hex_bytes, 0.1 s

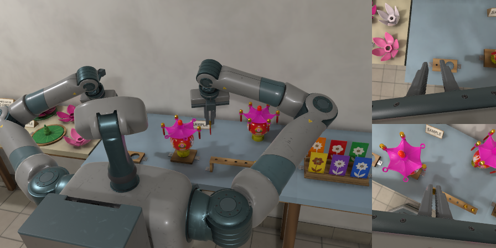R 34 677 1023, -1 92 38, 100 0 3, 8. L -372 708 1137, 3 91 42, 100 0 -8, 30. Base. Camera 928, -5 56 83, 100 8 0

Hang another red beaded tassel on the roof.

8516E28318128177B9F438007FB801800800800C46800800800
